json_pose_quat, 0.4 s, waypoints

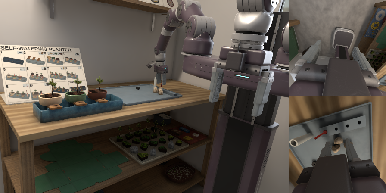R -207 -630 80, -20 2 -98, 7 100 1, 43. L 377 167 252, 0 0 -100, 0 -100 0, 94. Base. Camera 850 383 380, -65 -71 -27, -76 65 10
{"right": {"position": [-0.207, -0.630, 0.080], "rotation": [0.102, -0.036, -0.994, -0.008], "gripper": 0.043}, "left": {"position": [0.377, 0.167, 0.252], "rotation": [0.001, -1.000, 0.000, 0.000], "gripper": 0.094}, "base": [0.000, 0.000, 0.000]}

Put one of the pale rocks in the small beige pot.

{"right": {"position": [-0.205, -0.630, 0.035], "rotation": [0.105, -0.037, -0.994, 0.000]}}
